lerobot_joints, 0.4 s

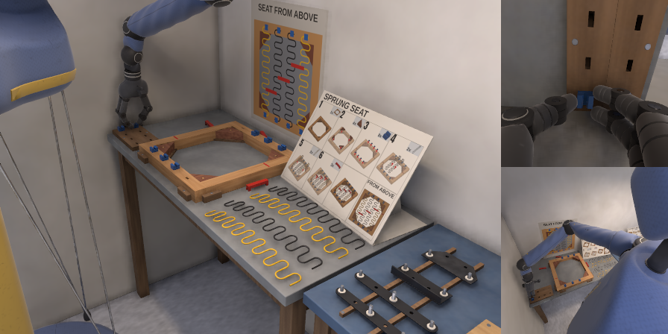R joints 78 6 -112 92 -61 -13 16, 641 178 41, 2 12 -99, -93 37 3, 18, tips 0 -21 176, 15 20 178, -15 20 178. Torso joints 888. Base. Camera -541 -1128 696, 75 49 -45, 55 -84 0
{"j1.pos": 78.1, "j2.pos": 5.7, "j3.pos": -111.6, "j4.pos": 91.5, "j5.pos": -60.7, "j6.pos": -13.2, "j7.pos": 16.1, "grip.pos": 12, "thumb_x.pos": 0.0, "thumb_y.pos": -20.9, "thumb_z.pos": 176.5, "index_x.pos": 15.2, "index_y.pos": 20.4, "index_z.pos": 178.4, "middle_x.pos": -15.2, "middle_y.pos": 19.7, "middle_z.pos": 178.4, "t1.pos": 887.8, "forward.pos": 0.0, "left.pos": 0.0, "turn_left.pos": 0.0}

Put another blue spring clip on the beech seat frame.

{"j1.pos": 79.3, "j2.pos": 6.2, "j3.pos": -110.6, "j4.pos": 93.1, "j5.pos": -62.0, "j6.pos": -12.7, "j7.pos": 17.1, "grip.pos": 1, "thumb_x.pos": 0.0, "thumb_y.pos": -14.9, "thumb_z.pos": 174.5, "index_x.pos": 15.2, "index_y.pos": 15.4, "index_z.pos": 176.4, "middle_x.pos": -15.2, "middle_y.pos": 14.7, "middle_z.pos": 176.4, "t1.pos": 887.9, "forward.pos": 0.0, "left.pos": 0.0, "turn_left.pos": 0.0}
